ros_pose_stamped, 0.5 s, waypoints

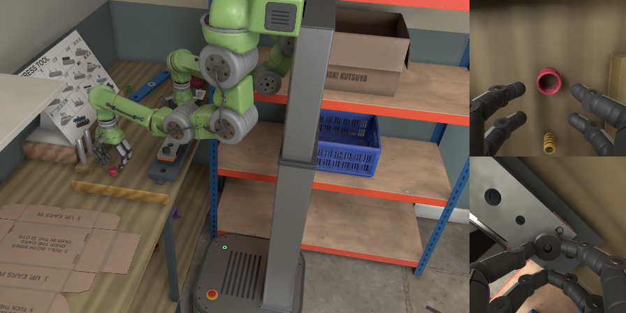R 323 -171 84, 0 0 -100, 69 -72 0, 20, tips 17 -18 146, 18 19 146, -18 5 145, -18 -4 144. L 507 63 46, -1 0 -100, 100 -10 -1, 47, tips 18 32 147, 18 -32 147, -18 -32 147, -18 32 146. Base. Camera -97 1131 985, 13 -78 -62, -98 -19 3
right_pose: {position: {x: 0.3228, y: -0.1707, z: 0.0839}, orientation: {x: 0.928, y: 0.373, z: 0.001, w: 0.002}}
right_gripper: {position: 0.0202}
right_thumb: {thumb_x: 0.0169, thumb_y: -0.0176, thumb_z: 0.1458}
right_index: {index_x: 0.0184, index_y: 0.0186, index_z: 0.1459}
right_middle: {middle_x: -0.0184, middle_y: 0.0045, middle_z: 0.1446}
right_ring: {ring_x: -0.0184, ring_y: -0.0045, ring_z: 0.1444}
left_pose: {position: {x: 0.5068, y: 0.0625, z: 0.0464}, orientation: {x: -0.741, y: -0.672, z: 0.001, w: 0.003}}
left_gripper: {position: 0.0473}
left_thumb: {thumb_x: 0.0184, thumb_y: 0.0315, thumb_z: 0.1467}
left_index: {index_x: 0.0184, index_y: -0.0318, index_z: 0.1468}
left_middle: {middle_x: -0.0184, middle_y: -0.0317, middle_z: 0.1471}
left_ring: {ring_x: -0.0184, ring_y: 0.0319, ring_z: 0.1465}
base: {forward: 0.0000, left: 0.0000, turn_left: 0.000}

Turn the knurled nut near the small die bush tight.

right_pose: {position: {x: 0.3208, y: -0.1687, z: 0.0845}, orientation: {x: 0.955, y: 0.295, z: -0.001, w: 0.001}}
right_gripper: {position: 0.0051}
right_thumb: {thumb_x: 0.0186, thumb_y: 0.0159, thumb_z: 0.1266}
right_index: {index_x: 0.0184, index_y: -0.0274, index_z: 0.1156}
right_middle: {middle_x: -0.0184, middle_y: -0.0360, middle_z: 0.1115}
right_ring: {ring_x: -0.0184, ring_y: 0.0358, ring_z: 0.1114}
left_pose: {position: {x: 0.5069, y: 0.0623, z: 0.0475}, orientation: {x: -0.738, y: -0.674, z: 0.000, w: 0.001}}
left_gripper: {position: 0.0474}
left_thumb: {thumb_x: 0.0184, thumb_y: 0.0314, thumb_z: 0.1467}
left_index: {index_x: 0.0184, index_y: -0.0319, index_z: 0.1468}
left_middle: {middle_x: -0.0184, middle_y: -0.0318, middle_z: 0.1470}
left_ring: {ring_x: -0.0184, ring_y: 0.0323, ring_z: 0.1465}
base: {forward: -0.0001, left: 0.0000, turn_left: 0.000}
